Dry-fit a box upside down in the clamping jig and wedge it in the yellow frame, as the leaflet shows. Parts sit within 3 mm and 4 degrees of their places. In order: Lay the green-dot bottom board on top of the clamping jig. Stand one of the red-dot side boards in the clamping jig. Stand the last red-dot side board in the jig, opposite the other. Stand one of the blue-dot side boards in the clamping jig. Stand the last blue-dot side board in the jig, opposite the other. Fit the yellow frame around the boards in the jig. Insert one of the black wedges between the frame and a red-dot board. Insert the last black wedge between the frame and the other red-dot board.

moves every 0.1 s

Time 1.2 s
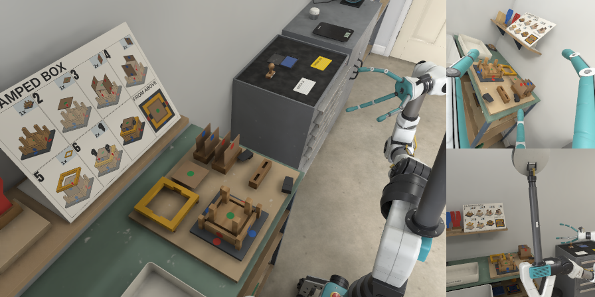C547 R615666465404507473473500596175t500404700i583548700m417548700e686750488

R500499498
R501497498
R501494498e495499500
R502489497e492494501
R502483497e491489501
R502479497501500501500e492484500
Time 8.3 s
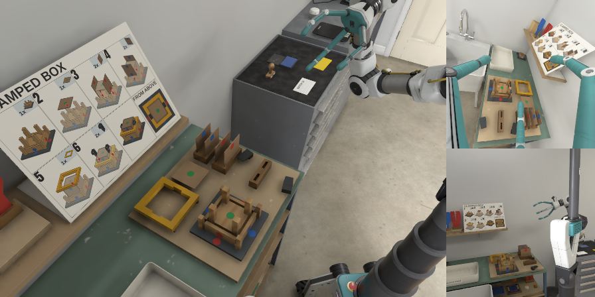C547 R563621452429537440438507578129t500429700i561535700m439535700e635679508

R452549492510512487500t500504500i495497500m505497500
R452549491510513487500t500501500i500500499m500500499
R451549491509514487500i501500500m499500500
R451549491509514487500e493483508
R451549490509514488500e486481505
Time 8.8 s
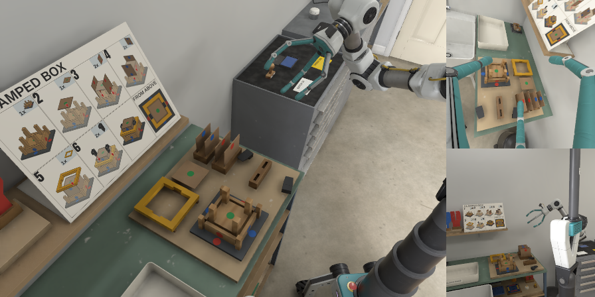C547 R543643450429557459454506589126t500431700i561535700m439535700e636674511

R450548489510514488500e476481501
R450548488510514488500e467484494
R449547487510514488500e459491485
R449547487510515489500e454498476
R448546486510515489500e452503469
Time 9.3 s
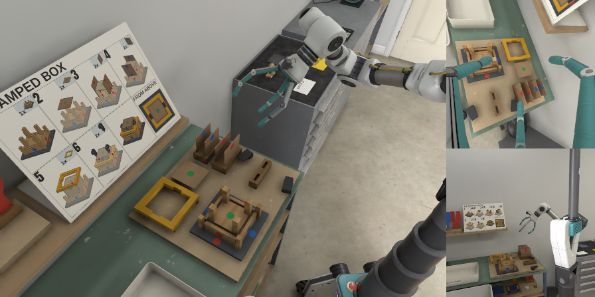C547 R522665448435573482473500596126t500431700i561535700m439535700e621668508

R448546485510515490500e451505463
R448546485511515490500e452505460
R447546484511514490500e455498462
R447546485511514491500e457490464
R447546485510514491500e458481466
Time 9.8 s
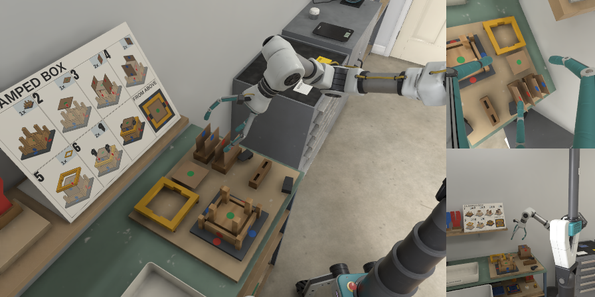C547 R500685443445584506492488599126t500431700i561535700m439535700e601668492

R447548487510514492500e459476466
R447548490510514492500e459474462
R448550494509511494500e465479461
R451551499507509496500
R455553506504505498500
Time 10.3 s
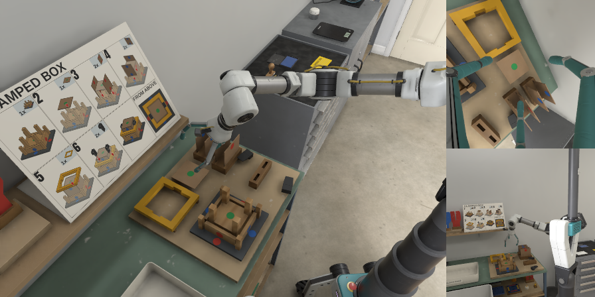C547 R480706442457587525506476597126t500431700i561535700m439535700e585659476

R459555512e486499473
R465556520e491501481
R471554526e495504485
R480548529
R488538527
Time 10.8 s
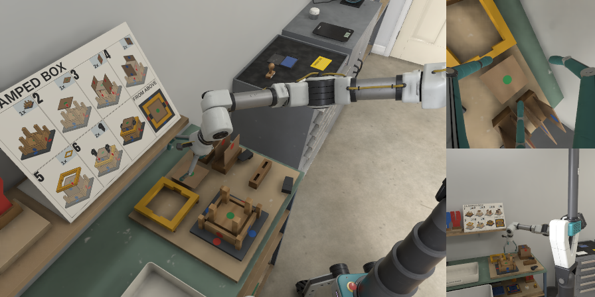C547 R466728451458587526507475596126t500431700i561535700m439535700e581660467

R494524519
hold
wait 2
R502499499
hold
hold
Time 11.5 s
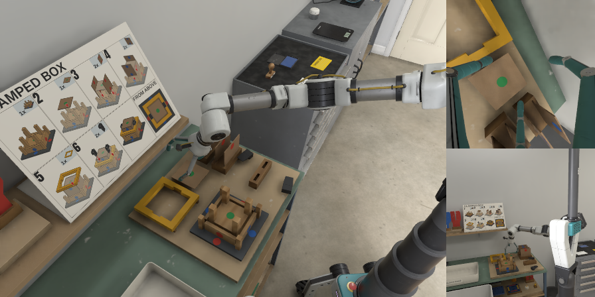C547 R465733455457587526507475597126t500431700i561535700m439535700e581662466

R502498499
R503497498
hold
R503497498
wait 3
R502504498
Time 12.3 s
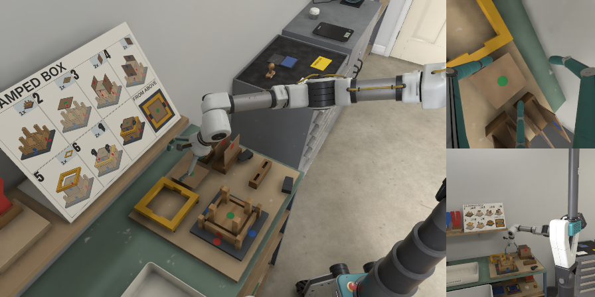C547 R466733454457587526507475597126t500431700i561535700m439535700e581662467

R502511498
R502516497
R502517498
R502515498e496502493
R502513499e497498496
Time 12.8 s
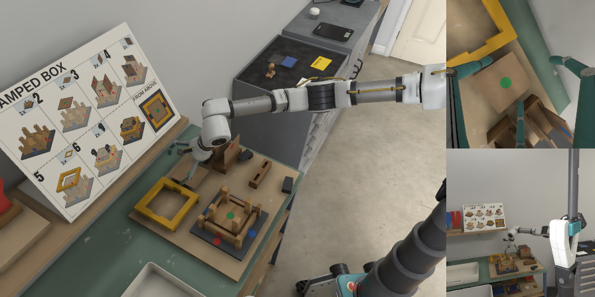C547 R466739454457587526507475597126t500431700i561535700m439535700e582664465

hold
R501503499
hold
hold
hold
Rt500505501m504498501
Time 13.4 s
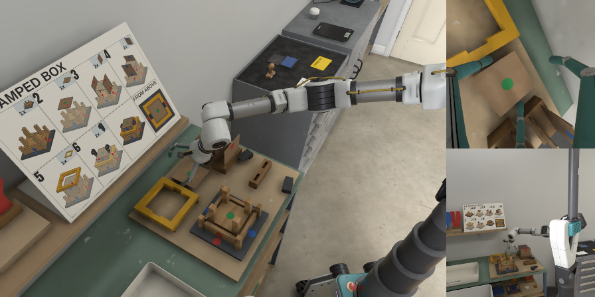C547 R466741454457587526507475597126t500431700i561535700m440534700e581663465

hold
Rt500504500m504498500
Rm502499500
Rm502499500
Rt500502500m503498500
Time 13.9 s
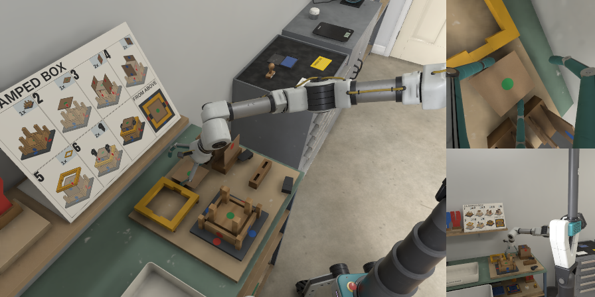C547 R466741454457587526507475597120t500435700i561535700m444533700e581663465

Rt500503500
Rm503498500
Rt500504500m503497500
hold
Rt500504500m502496500
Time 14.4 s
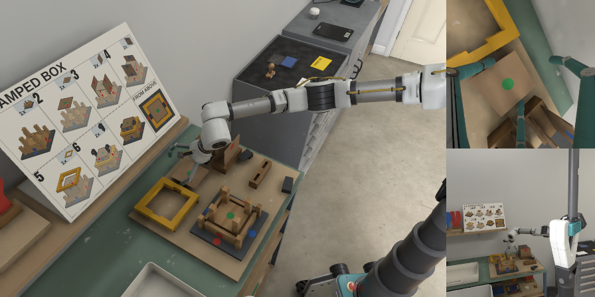C547 R466741454457587526507475597119t500437700i561535700m444533700e581663465

hold
hold
R505485499
R509472498500501500500
R518457491
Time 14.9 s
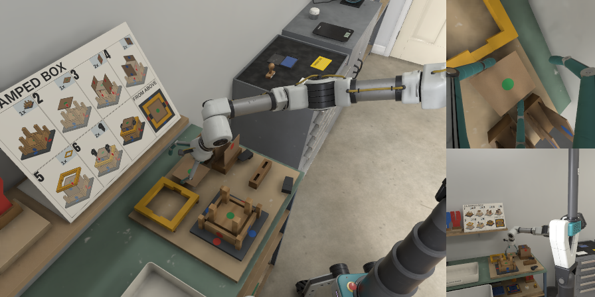C547 R467736454457587526508475597119t500437700i561535700m444533700e582662467

R527450481
R531448468
R532450458500500499500
R531454450
R531459446e493495490
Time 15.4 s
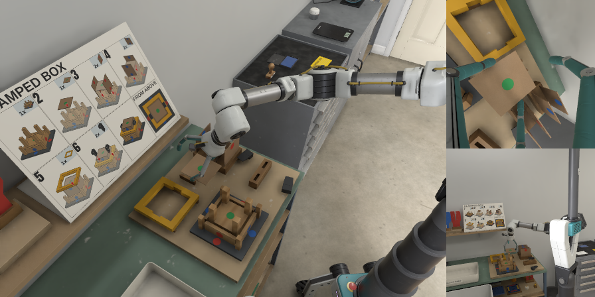C547 R478717440457587526508475597119t500437700i561535700m444533700e583658474

R532466442e492498485
R535473441500501499500
R539481440e490494483
R541488441500500499500e490490484
R541496445e490487486
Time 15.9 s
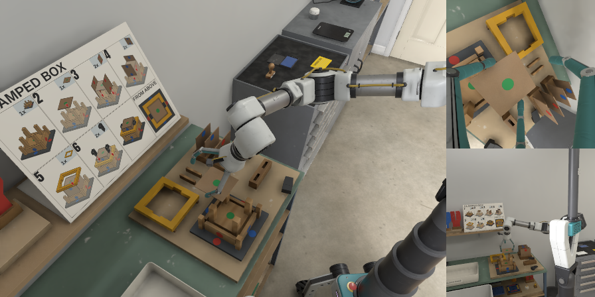C547 R495708414458587526508475597119t500437700i561535700m444533700e579655466

R539502452e492491487
R531509464
R521512476
R512510487
R506505493499500499500
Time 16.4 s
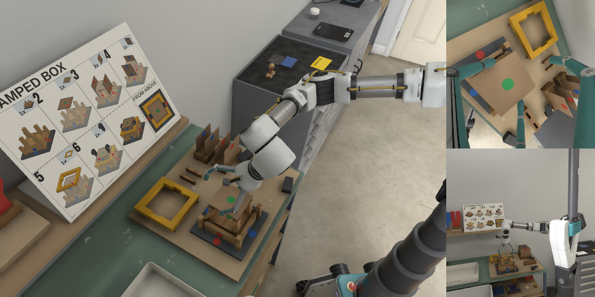C547 R503712404458587526508475597119t500437700i561535700m444533700e577655463

R503501497
hold
hold
hold
R500503499500500499500
R500506499500499499500
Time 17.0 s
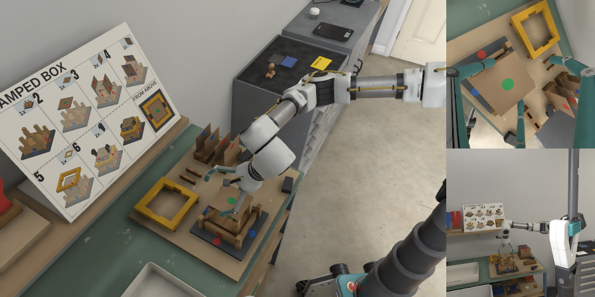C547 R503712404459588525508476597119t500437700i561535700m444533700e577655463

R500508499
R500507499
hold
hold
hold
hold
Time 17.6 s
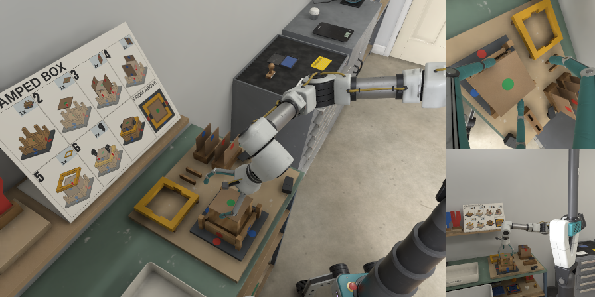C547 R502715404459588524507476597119t500437700i561535700m443533700e578656463

hold
Rt500501500m501499500
Rt500499500m500500501
Ri501501500m499500500
Rt500498500i502501500m499500500
Rt500498500i503502500m498501500
Rt500497500i503502500m497501500
R501499499t500491500i506503500m494503500
Rt500491500i503502500
Ri501501500
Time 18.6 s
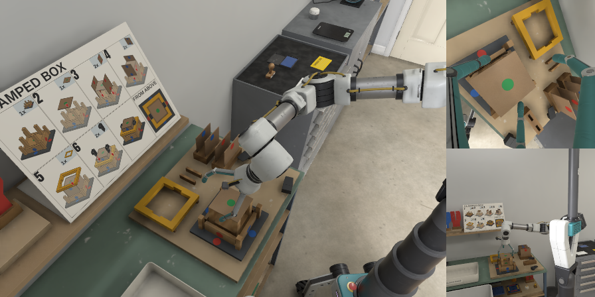C547 R502715404459588524507476597136t500426700i567538700m437537700e578656463

Ri498499500
R502497499m499501500
R502493499
R501489499
R501487499m499500499
R501489499
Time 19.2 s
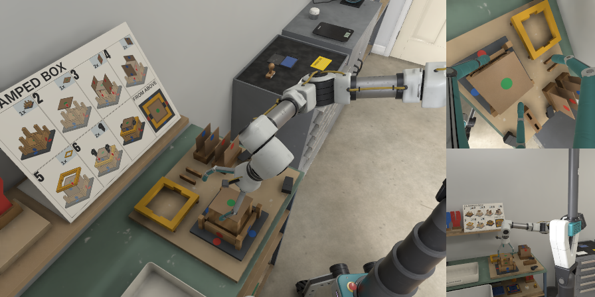C547 R502713404459588524507476597137t500425700i565537700m435537700e577655463

hold
hold
hold
hold
R497491509497499499500t500505500i496498500m505497500
R493483520493498499500t500510500i491495500m510494500
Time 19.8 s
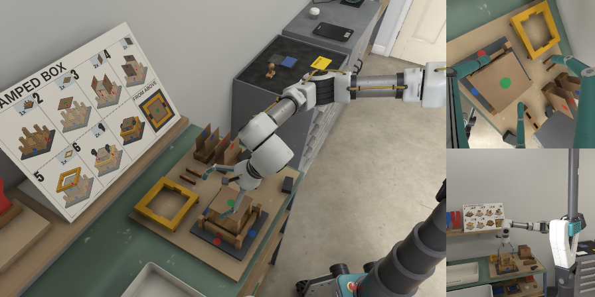C547 R502711405460589523506477597130t500429700i563536700m438536699e577654463

R490477539487497499500t500511500i490495500m511494500
R490477553483497499500t500511500i490495500m511494500
R491481564481496500500t500511500i490494500m511494500
R492486569481496500500t500511500i490494500m511494500
R491489570481496500500t500511500i490494500m511494500
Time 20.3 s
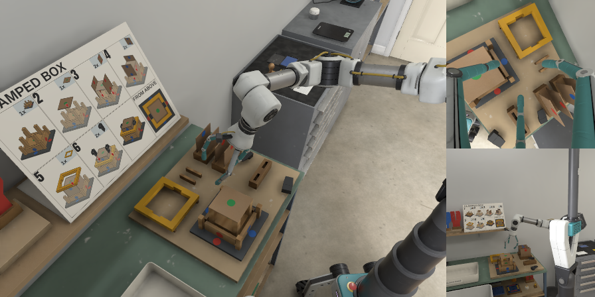C547 R498704426460592500501500600091t500448700i546527700m456525699e588652485

R490491569482496500500t500512500i490494500m510494500
R489491569482496500500t500512500i490494500m510494500
R489492569483496500500t500512500i490494500m510494500
R492494569482497500500t500512500i489494500m510494500
R497498569481497501500t500513500i489494500m510494500
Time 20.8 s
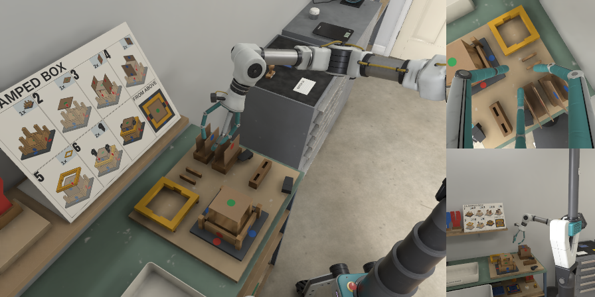C547 R493701453462589475496526597052t500468700i529517700m473516699e602653501

R507507566480496501500t500506500i490494500m504498500
R518516561479496501500t500505500i495497500m504498500
R526528550478496501500t500503499i497498499
R528538538478496502500t500509498i492495498m510494498
R523542524481497502500t500501500i499499500m501499500
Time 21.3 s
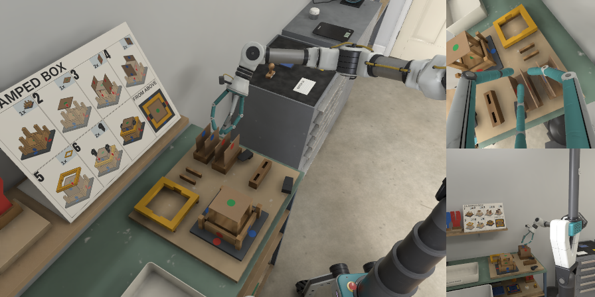C547 R501710473463577447490553584028t500480698i518510699m482510698e616658509

R515542513486498501500t500498501
R507535505492499500500
R502529500
R501518499499500500500
hold
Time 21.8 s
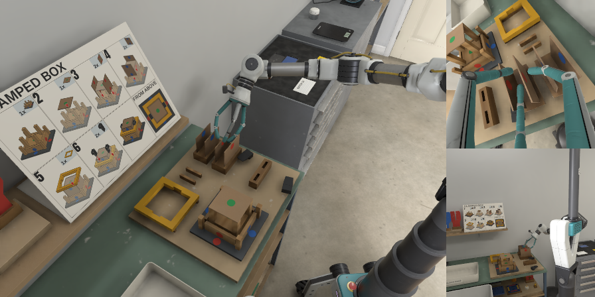C547 R503723475464571439489561578035t500476700i521512699m479512699e619666507

hold
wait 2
Rt500506500i496498500m504498500
hold
Rt500506500i496498500m504498500
Rt500506500i496498500m504498500
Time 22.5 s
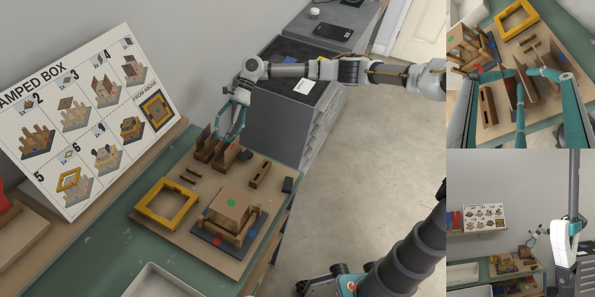C547 R503723475464571440489561578025t500482700i517510699m483510699e619667507

Rt500506500i496498500m504498500
Rt500506500i496498500m504498500
Rt500506500i496497500m504498500
Rt500506500i496497500m504498500
Rt500506500i496497500m504498500
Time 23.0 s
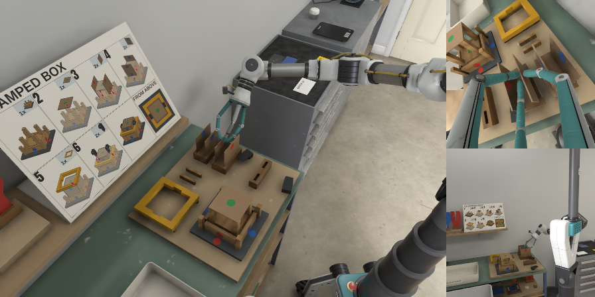C547 R503723475464571440489561578008t500493700i510506699m489507699e619667507

Rt500505500i496498500m504498500
Rt500501500i499500500m504498501
Rm504497500
Rm504497500
Rt500507497i493496497m506496497
Rt500517493i480489491m518489491
Rt500526488i469482484m529483483
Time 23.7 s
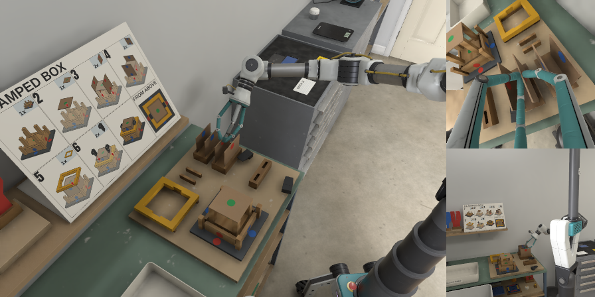C547 R503723475464571440489561578000t500496699i508505699m495503699e619667507

R502491498t500528487i466480482m532481481
R502479498
R501461498500501500500t500526487
R501445497500504500500
R500434494501508500500e506479513
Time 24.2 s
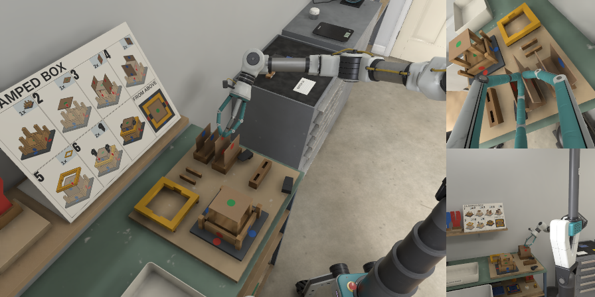C547 R503714475463571440490561579000t500498698i507505699m496504699e620663509

R498429488501513500500i468480482
R495431478502517499500
R490437467502521499500
R485447454502523499500
R482458444501524499500
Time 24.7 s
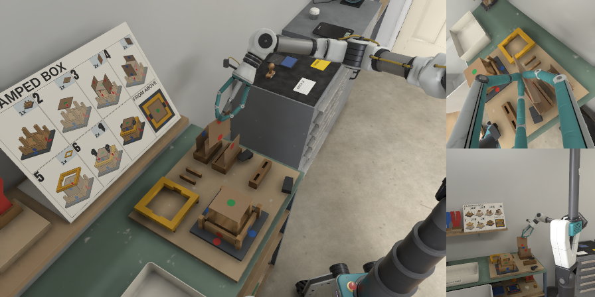C547 R499688467451573453510559580000t500498698i507505699m496504699e621654514

R482468436501525499500
R484475431501525499500
R487478427501525500500
R490480426501525500500
R493481425501524500500
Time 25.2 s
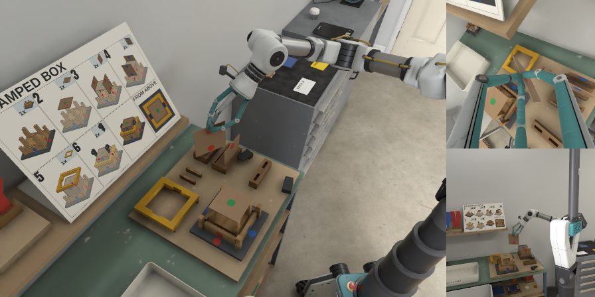C547 R491678441439574473537557573000t500498698i507505699m496504699e607651506

R496482425501524500500
R498484424500524501500
R500487424500525501500
R501492423500525502500
R501498423501525502500i467480482
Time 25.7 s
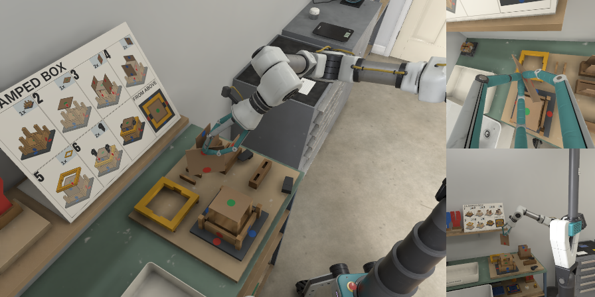C547 R489673412433574495559557557000t500498698i507505699m496504699e586649484

R502506425501525502500e459493422
R503514428501526501500e464484422
R507524437500526502500e471476429
R512535448500526502500e478474437
R518545466500524503500e486479452
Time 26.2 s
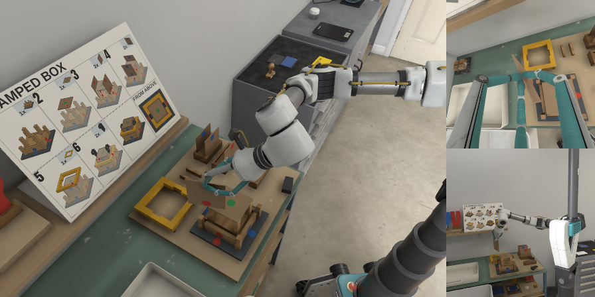C547 R491682385435573522575558531000t500498698i507505699m496504699e570641449

R523553483500522503500e491485463
R525553498500519502500e495489477
R525547507500515502500e497490488
R520533509500510501500e498491493
R513519507500506500500e499494498
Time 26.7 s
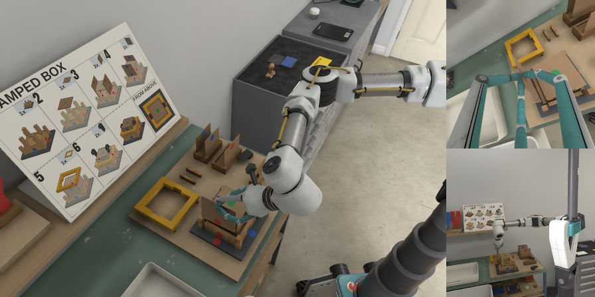C547 R499700385439571536578560515000t500498698i507505699m496504699e569637444

R506507503
hold
hold
hold
R502506501500501499500e500499499
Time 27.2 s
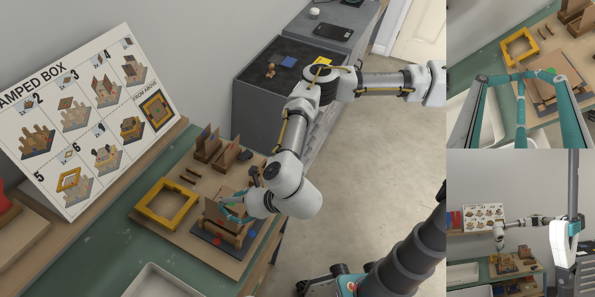C547 R501702386440571538579560512000t500498698i507505699m496504699e569636443

R503514504501502497500e499495496
R503518504
R502519503
R501517501
R502518500
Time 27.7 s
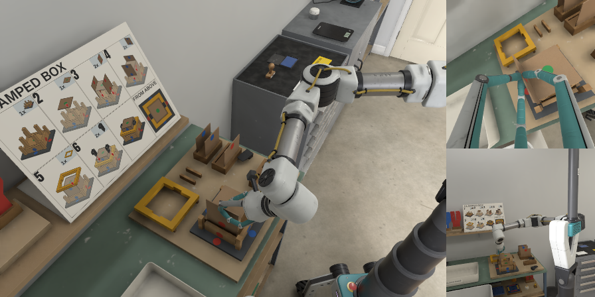C547 R501709387443572539581558511000t500498698i507505699m496504699e569636442

R502518500499500500500
R502518499498500501500
R502512500
R502506500
hold
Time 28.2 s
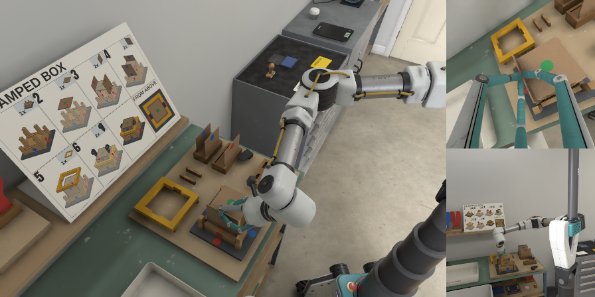C547 R501715388442572538580559510000t500498698i507505699m496504699e569640443

hold
hold
R501498499t500519491i475485487m524485487
R501497499t500507497i491495496m508495496
R501496499t500499500i501500500m499500500
R501494499t500499500i501500500m499501500
